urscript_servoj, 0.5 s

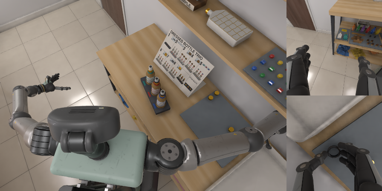R joints 78 74 -120 33 -62 32 -43, 319 -809 46, -1 1 -100, -19 98 1, 33, tips 0 -26 144, 23 18 146, 0 24 147, -23 20 145. L joints 19 57 -13 43 -58 28 100, 565 575 18, 69 -45 -56, -58 -81 -6, 126, tips 0 76 145, 23 -74 146, 0 -73 147, -23 -74 147. Torso joints 751. Base. Camera -3 -172 1155, 42 8 -90, 14 -99 -3
servoj([1.3553, 1.2911, -2.0972, 0.5692, -1.0811, 0.5625, -0.7522]) # right
rq_move(189) # right
set_thumb([0.000, -0.026, 0.144]) # right
set_index([0.023, 0.018, 0.146]) # right
set_middle([0.000, 0.024, 0.147]) # right
set_ring([-0.023, 0.020, 0.145]) # right
servoj([0.3307, 0.9982, -0.2284, 0.7422, -1.0168, 0.4864, 1.7453]) # left
rq_move(0) # left
set_thumb([0.000, 0.076, 0.145]) # left
set_index([0.023, -0.074, 0.146]) # left
set_middle([0.000, -0.073, 0.147]) # left
set_ring([-0.023, -0.074, 0.147]) # left
set_torso([0.751])
set_base([0.000, 0.000, 0.0000])

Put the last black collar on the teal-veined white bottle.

servoj([1.5897, 1.5544, -1.9275, 1.1514, -1.2715, 0.1484, -0.5611]) # right
rq_move(219) # right
set_thumb([0.000, -0.022, 0.143]) # right
set_index([0.023, 0.016, 0.146]) # right
set_middle([0.000, 0.017, 0.145]) # right
set_ring([-0.023, 0.019, 0.145]) # right
servoj([0.3352, 0.9975, -0.2334, 0.7377, -1.0169, 0.4876, 1.7442]) # left
set_thumb([0.000, 0.075, 0.145]) # left
set_index([0.023, -0.074, 0.147]) # left
set_base([0.000, 0.000, -0.0002])
